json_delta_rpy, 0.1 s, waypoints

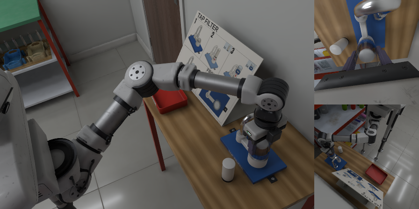R 793 -165 128, 1 0 -100, 100 0 1, 57. Camera 394 -480 840, 21 66 -72, 89 -44 -14

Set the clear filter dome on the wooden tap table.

{"arm": {"position": {"x": 0.1, "y": -0.3, "z": -0.2}, "rotation": {"roll": 0.1, "pitch": 0.1, "yaw": 1.4}, "grip": 0.43}}
